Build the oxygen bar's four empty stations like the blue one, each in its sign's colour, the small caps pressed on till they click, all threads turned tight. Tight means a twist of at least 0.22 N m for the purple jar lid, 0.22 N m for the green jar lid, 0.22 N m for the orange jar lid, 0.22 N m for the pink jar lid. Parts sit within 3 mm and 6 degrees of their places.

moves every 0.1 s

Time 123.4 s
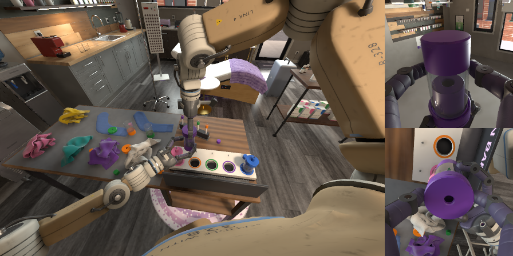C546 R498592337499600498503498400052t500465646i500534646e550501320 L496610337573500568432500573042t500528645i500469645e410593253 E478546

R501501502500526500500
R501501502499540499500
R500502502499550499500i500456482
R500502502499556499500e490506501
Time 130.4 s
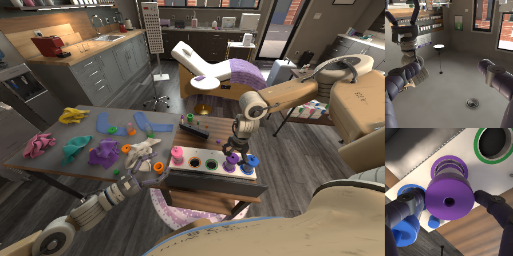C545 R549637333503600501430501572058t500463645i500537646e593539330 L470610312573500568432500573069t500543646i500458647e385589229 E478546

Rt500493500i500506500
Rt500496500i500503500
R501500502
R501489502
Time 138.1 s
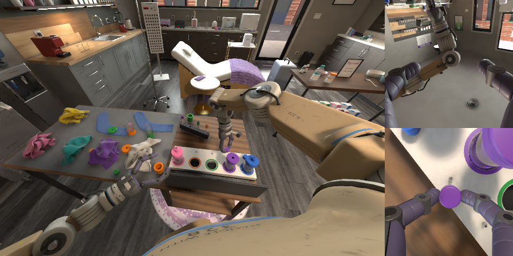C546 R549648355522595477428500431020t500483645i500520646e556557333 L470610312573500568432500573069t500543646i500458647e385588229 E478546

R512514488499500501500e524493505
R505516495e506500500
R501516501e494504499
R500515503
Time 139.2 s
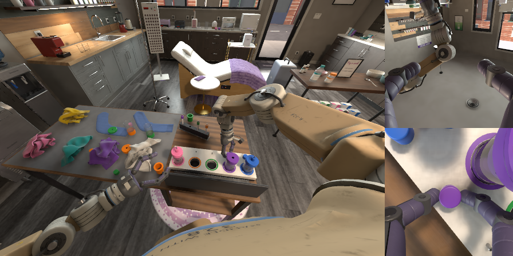C546 R552655351521595476428499431021t500482646i500520646e561558333 L470610312573500568432500573069t500543646i500458647e385588229 E478546

Rt500497500i500503500
Rt500497500i500503500
hold
Ri500501500
Ri500499500
R500502503t500498500i500499500
R500497503
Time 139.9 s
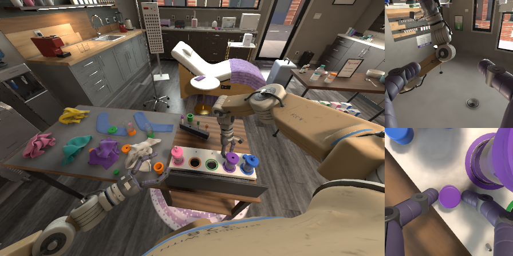C546 R552655351521595476428499431027t500479646i500522646e561558333 L470610312573500568432500573069t500543646i500458647e385588229 E478546

R500491503t500497500
R500489503500500499500i500501500
R500490502t500504500i500496500
R500495502t500504500
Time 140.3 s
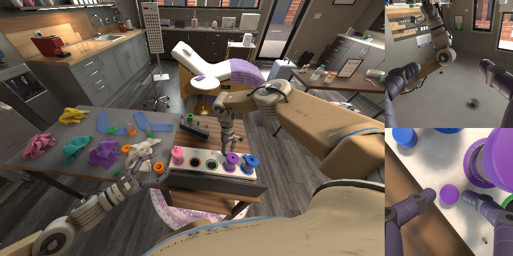C546 R552651351522595477428500431028t500477646i500522646e563555334 L470610312573500568432500573069t500543646i500458647e385588229 E478546

Rt500504500
Rt500504500i500496500
Rt500504500i500496500
Rt500504500
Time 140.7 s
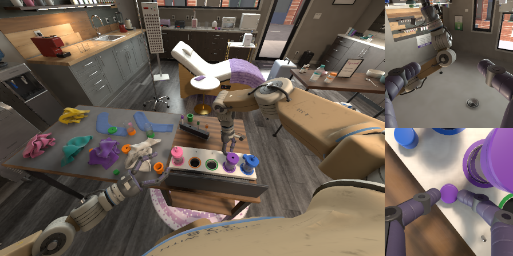C546 R552650351522595477428499431017t500483646i500517646e563554334 L470610312573500568432500573069t500543646i500458647e385588229 E478546

Rt500504500i500496500
Rt500504500i500496500
Rt500504500i500496500
Rt500504500i500496500
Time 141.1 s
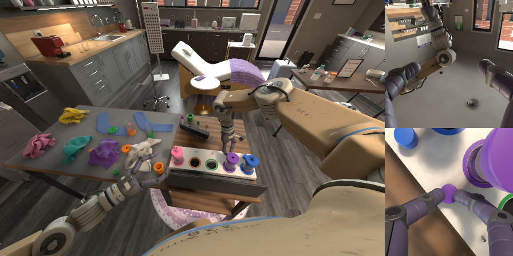C546 R552650351522595477428499431010t500487646i500513646e563554334 L470610312573500568432500573069t500543646i500458647e385588229 E478546

Rt500504500i500496500
Rt500504500i500496500
Rt500504500i500496500
Rt500504500i500496500
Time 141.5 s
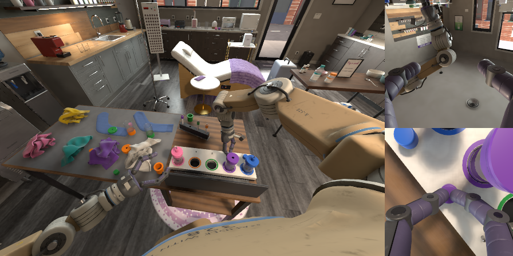C546 R552650351522595477428499431000t500493646i500508646e563554334 L470610312573500568432500573069t500543646i500458647e385588229 E478546

Ri500496500
R500506503t500503499i500495498
R500510503t500504498i500493497
R500512502
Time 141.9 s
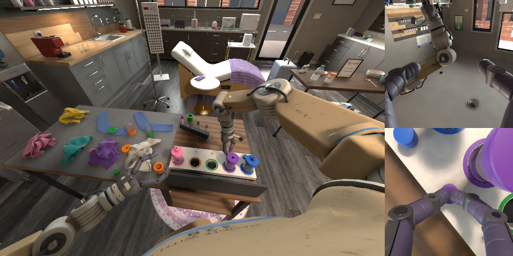C545 R552651351522595477428500431000t500494646i500507646e562555334 L470610312573500568432500573069t500543646i500458647e385588229 E478546

R500515502t500509496i500487494
R499517502t500514494i500480490
R499520502t500515493i500478489
R499520502
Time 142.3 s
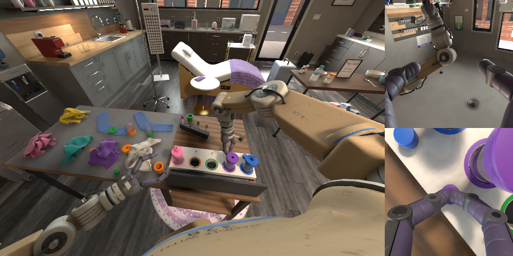C545 R552651353523595477427501431000t500495644i500506645e561556335 L470610313573500568432500573069t500543646i500458647e385589231 E478546

R500504506500500500500
hold
hold
hold
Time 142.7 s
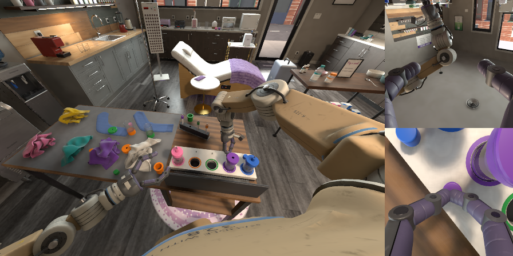C546 R552651352523595477427501431000t500495645i500506646e561556334 L470610312573500568432500573069t500543646i500458647e385588229 E478546

hold
hold
R501503503499500500500i500479489
R501502503t500513493i500480489
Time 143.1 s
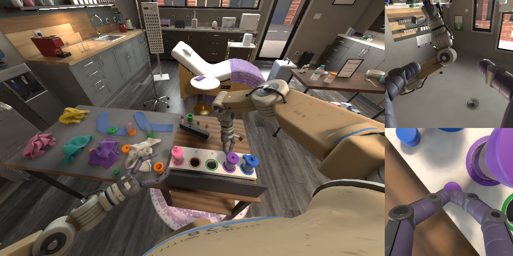C545 R552651352523595477427501431000t500495645i500506646e561556334 L470610312573500568432500573069t500543646i500458647e385588229 E478546

R501501503
R502492505500497501500t500508495i500485492
R506482508500492502500t500500499i500496498 L501501501
R516479518501481504500t500489501i500509501
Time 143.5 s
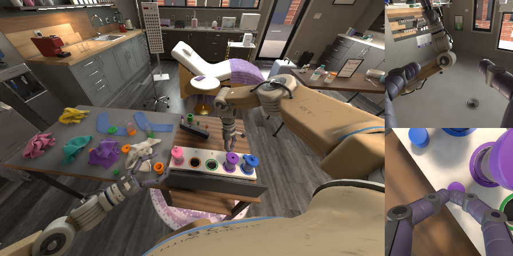C546 R554645354523595479433500425000t500493645i500506646e564552334 L470610311573500568432500573069t500543646i500458647e385588229 E478546

R527482528501468507500t500493501i500507501e523470503
R534488534501459507500t500488501i500512501
R535493535502456506500t500496500i500506500
R535496535502455504500t500492500i500509500e527489498
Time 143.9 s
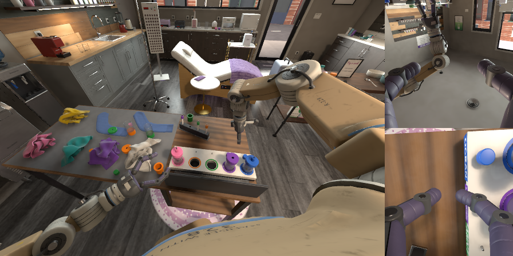C546 R567640367521598495486498401017t500483646i500516646e575543335 L470610311573500568432500573069t500543646i500458647e385588229 E478546

R536497536502455502500t500496500i500505500e528497495
R536498536503455500500t500493500i500507500e528499496
R536499536503455498500e525495494
R534499535503457496500t500485500i500515500e522497495
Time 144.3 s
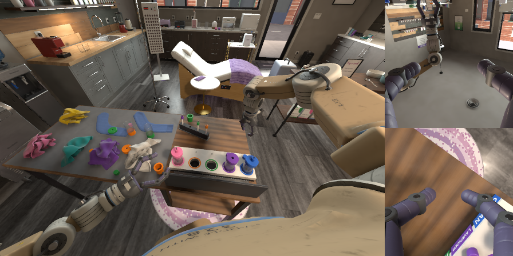C546 R582638381520597512549501413031t500476646i500523646e585544333 L470610311573500568432500573069t500543646i500458647e385588229 E478546

R532499533503460495500t500485500i500516500e520496494
R525500526503469495500e517496496
R518502519502478496500e514498495
R510502512501488498500t500498500
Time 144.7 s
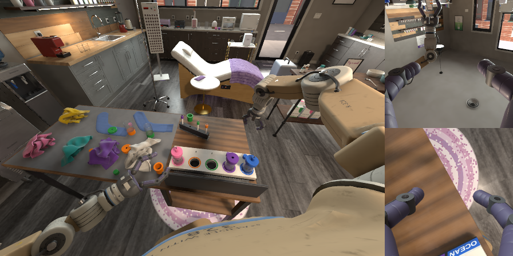C546 R591637390519596523578500437059t500462646i500537647e591545331 L470610311573500568432500573069t500543646i500458647e384588229 E478546

hold
R501503504
hold
hold
B503504500
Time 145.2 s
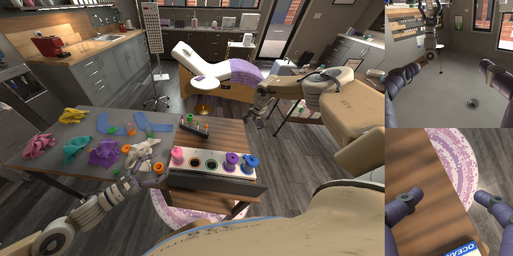C546 R591637391518595524580500441060t500461646i500538646e592546331 L470610311573500568432500573069t500543646i500458647e384588229 E478546

B509511500
B517520500
R498503505500500499500 B524529501
B530536501
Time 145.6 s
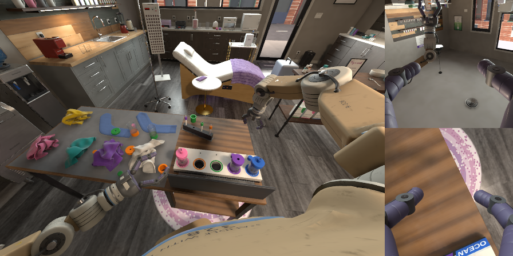C545 R590637391518595524580500441060t500461646i500538646e590546331 L469610312573500568432500573069t500543646i500458647e383588229 E478546

B536542501
B540547501
B543551501
B543552501
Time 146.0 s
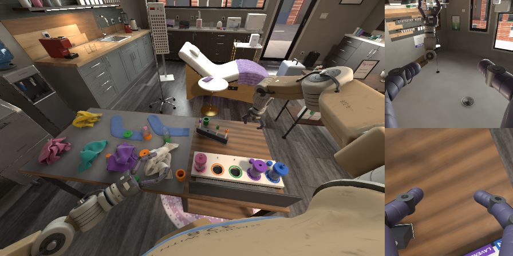C546 R591637391519595525580499441061t500461646i500538646e587546332 L469610312573500568432500573069t500543646i500458647e380588230 E478546

B543552502
B542550502
B541548501
B536542501
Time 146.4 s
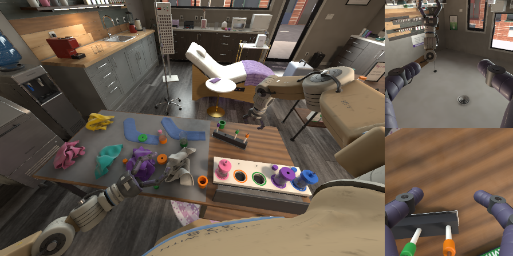C546 R592637391519595525580499441061t500461646i500538646e593546330 L470610311573500568432500573069t500543646i500458647e385588229 E478546

B531537501
B525529501
R502503502 B519522500
B511513500
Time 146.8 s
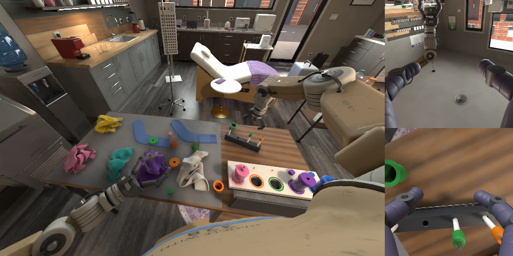C546 R593637391519595524580499441061t500461646i500538646e593546330 L471610311573500568432500573069t500543646i500458647e386588229 E478546

B505505500
B508503500
B516504500
B526507500
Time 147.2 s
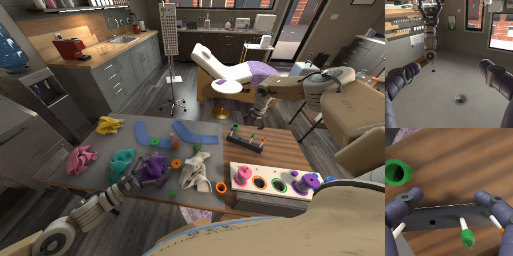C545 R591637391518595525580500441061t500461646i500538646e591546332 L470609312573500568432499573069t500543646i500458647e383589230 E478546

B533509500
B538510500
B537510499
B536510499
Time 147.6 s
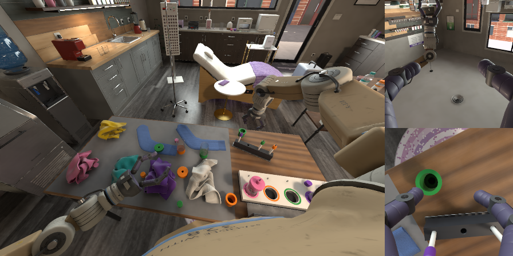C546 R592637391519595524580499441061t500461646i500538646e592546330 L470610312573500568432500573069t500543646i500458647e385588228 E478546

B530508500
B522506500
B512503500
hold
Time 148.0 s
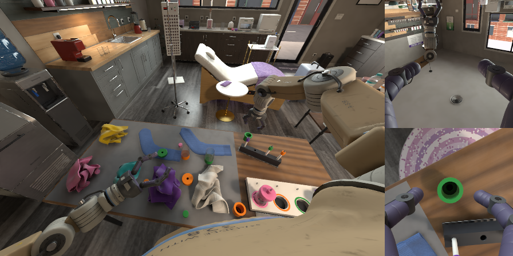C546 R592637390519595524580499441061t500461646i500538646e593545329 L470610311573500568432500573069t500543646i500458647e385588227 E478546

hold
hold
hold
R499503505
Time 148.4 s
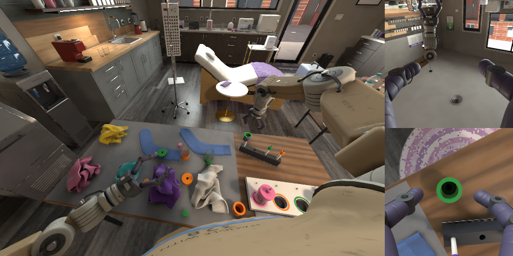C545 R592637391519595525580500440061t500461646i500538646e592546331 L470610311573500568432500573069t500543646i500458647e384588229 E478546

hold
hold
R501505503
R501514502
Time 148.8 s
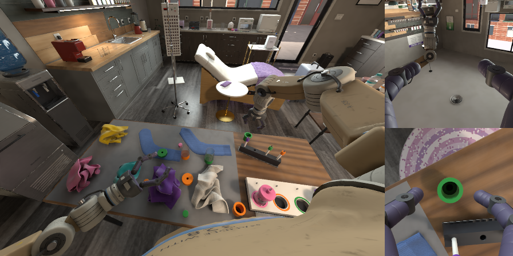C546 R592637391519595525580499441061t500461646i500538646e592546331 L470610311573500568432500573069t500543646i500458647e384588229 E478546

R500526501e501511498
R500538500
R502544500
R501540501
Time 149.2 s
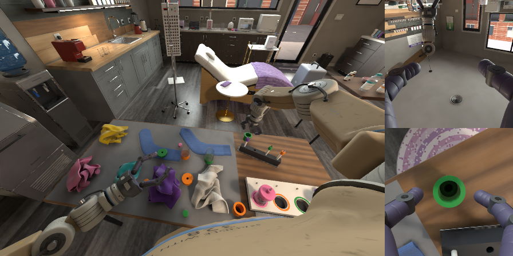C546 R592650389519595524580499441061t500461646i500538646e589555330 L470610311573500568432500573069t500543646i500458647e384588229 E478546

R501530503t500505500i500495500
R501518504501500501500
Rt500505500i500495500
Rt500505500i500495500
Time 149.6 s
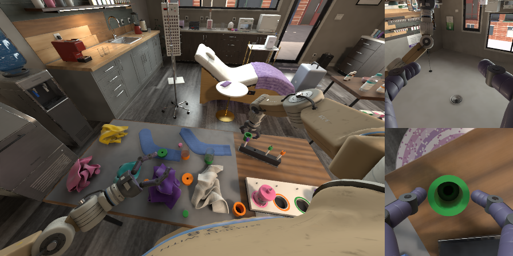C546 R592657389518595525580500441052t500466646i500534647e587560330 L470610311573500568432500573069t500543646i500458647e385588229 E478546

Rt500505500i500495500 L501501502
Rt500505500i500495500
Rt500502499
Rt500508498i500487497
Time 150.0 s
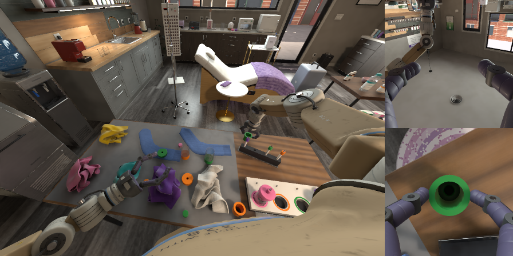C546 R592657389518595525581501441046t500469646i500532647e587560330 L470610311573500568432500573069t500543646i500458647e385588229 E478546

R501504504t500514496i500479494
Rt500516496i500477493
Rt500517496i500476493
hold
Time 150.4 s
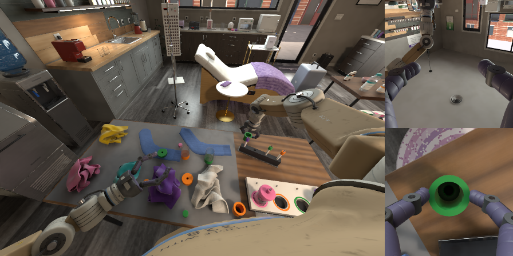C546 R592657389518595525581501441043t500471646i500530646e587560330 L470610311573500568432500573069t500543646i500458647e385588229 E478546

hold
R501491504
R500477503
R496460499499501500500
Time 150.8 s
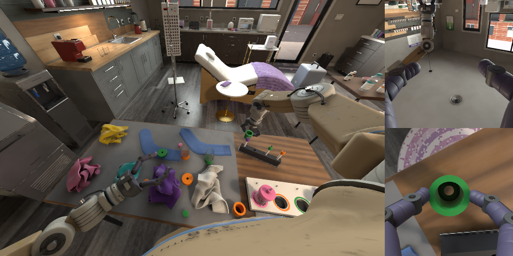C546 R591652389518595526580501441043t500471646i500530646e590556330 L470610311573500568432500573069t500543646i500458647e385588229 E478546

R489449495
R476449487499500500500
R463456478
R454473471
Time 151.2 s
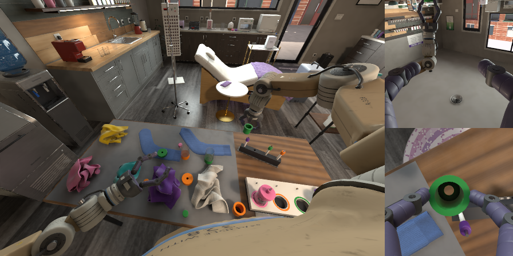C546 R582631383518595526580501440043t500471646i500530646e597542328 L470610311573500568432500573069t500543646i500458647e384588229 E478546

R447486467
R443496465e470485511
R443500465499500500500e457481514
R443502463e448483514
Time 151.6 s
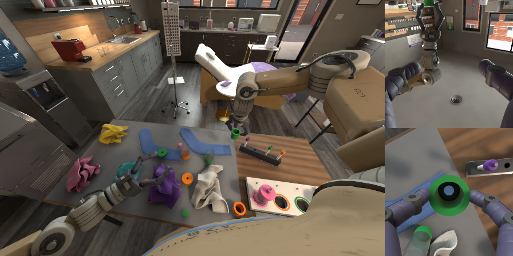C546 R556627366519595526580501441043t500471646i500530646e589537331 L470609312573500568432500573069t500543646i500458647e384589229 E478546

R444502463e442483511
R444503463e435484507
R444501463e429485502
R446501465e430489497
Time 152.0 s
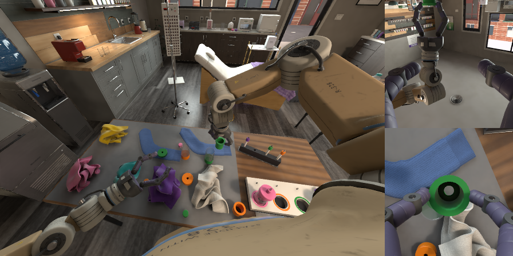C546 R535627352519595526580500441043t500471646i500530646e568531334 L470609311573500568432500573069t500543646i500458647e385588229 E478546

R451501469e432489491
R462502476e443493489
R475502485
R488502493
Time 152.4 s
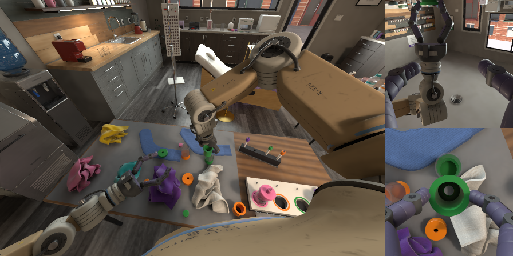C545 R519627341519595525580500440043t500471646i500530646e550529332 L471610312573500568432500573069t500543646i500458647e386588229 E478546

hold
hold
hold
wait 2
R501501503
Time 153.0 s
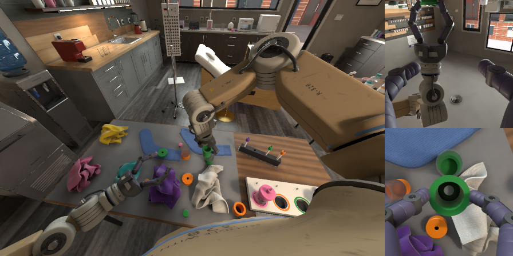C545 R518627340518595525580500440043t500471646i500530646e549529332 L470610312573500568432500573069t500543646i500458647e385588229 E478546

hold
hold
R500501502
hold
hold
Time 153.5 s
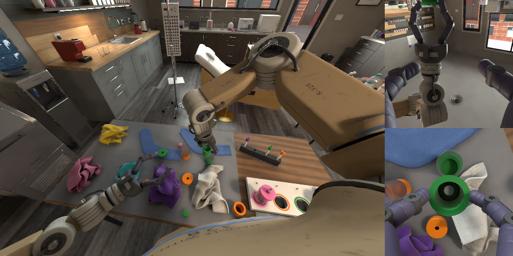C545 R518627340518595525580500440043t500471646i500530646e549529332 L470610312573500568432500573069t500543646i500458647e385588229 E478546

R506504509
R512508516
R516511522500500500500
R517513523
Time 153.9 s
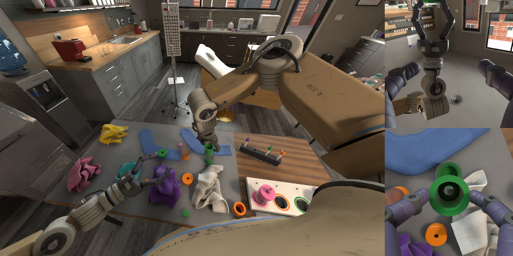C545 R522629345519595525580500440043t500471646i500530646e553531333 L470610312573500568432500573069t500543646i500458647e385588229 E478546

R511515515501500500500
R505517507
R501521502
R500524502
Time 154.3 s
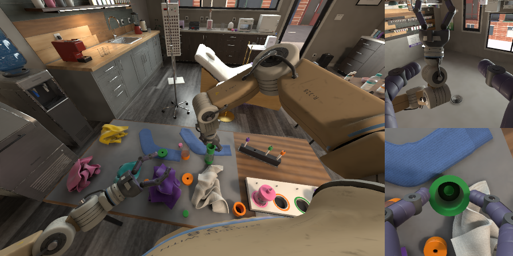C545 R524636349519595526580500440043t500471646i500530646e554535334 L470610312573500568432500573069t500543646i500458647e385588229 E478546

R501524502
R501520502
R501512501
R500505501
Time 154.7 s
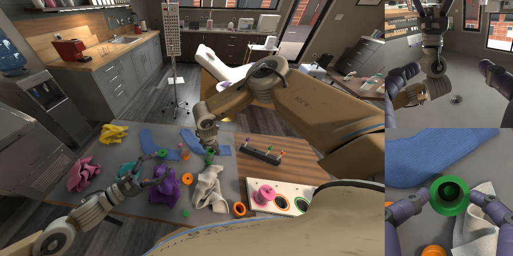C546 R525643349519595526580500440043t500471646i500530646e552541334 L470610312573500568432500573069t500543646i500458647e385588229 E478546

hold
hold
Rt500512497i500482495
Rt500504499i500494499
Rt500499500i500501500
